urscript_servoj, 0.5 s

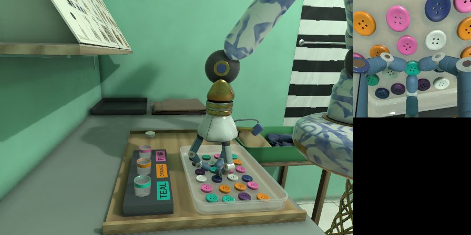R joints -37 42 -28 113 34 34 -64, 472 111 813, 0 0 -100, 63 78 0, 20, tips 0 -17 133, 16 9 134, -16 9 134. Torso joints 525. Base. Camera 570 592 1092, 0 -96 -28, -100 0 2
servoj([-0.6542, 0.7258, -0.4868, 1.9645, 0.5893, 0.5946, -1.1159])
rq_move(220)
set_thumb([0.000, -0.017, 0.133])
set_index([0.016, 0.009, 0.134])
set_middle([-0.016, 0.009, 0.134])
set_torso([0.525])
set_base([0.000, 0.000, 0.0000])

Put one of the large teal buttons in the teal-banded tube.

servoj([-0.6653, 0.7018, -0.5011, 1.9681, 0.5732, 0.6134, -1.1034])
rq_move(248)
set_thumb([0.000, -0.015, 0.130])
set_index([0.011, 0.006, 0.129])
set_middle([-0.011, 0.007, 0.130])
set_base([0.000, 0.000, -0.0001])
